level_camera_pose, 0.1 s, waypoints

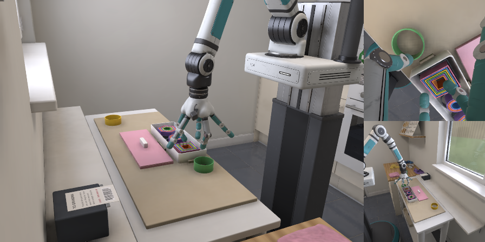R 58 404 944, 0 100 0, -45 0 90, 68, tips 0 -42 147, 113 -37 129, 25 34 147, -25 34 147, -113 -37 129. Base. Camera 496, 1 34 94, 100 -2 0
R514601486500600500455500590068t500500500i500500500m500500500r500500500l500500500 B500500500

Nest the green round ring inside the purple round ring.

R519602477501600500453501588068r499500500
